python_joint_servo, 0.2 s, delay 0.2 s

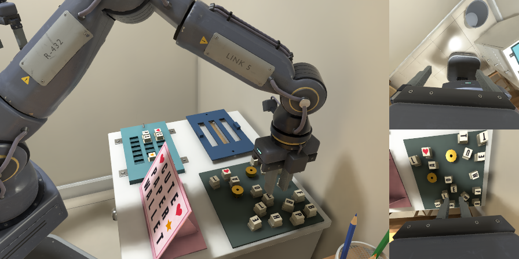R joints 22 40 -56 74 27 63 62, 340 -632 797, -1 1 -100, 70 -71 -1, 23. L joints -28 7 -9 107 -19 73 26, 368 167 958, 0 0 -100, 0 -100 0, 110. Torso joints 399. Base. Camera -94 -667 1226, 72 37 -58, 46 -89 -1
right.servo_j([0.387, 0.704, -0.974, 1.287, 0.470, 1.107, 1.079])
right.gripper.move(0.023)
left.servo_j([-0.497, 0.126, -0.164, 1.872, -0.324, 1.279, 0.448])
left.gripper.move(0.110)
torso.move(0.399)
base.move(0.000, 0.000, 0.000)

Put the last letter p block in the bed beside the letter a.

right.servo_j([0.587, 0.818, -0.927, 1.072, 0.549, 1.174, 1.023])
left.servo_j([-0.497, 0.126, -0.164, 1.871, -0.324, 1.281, 0.447])
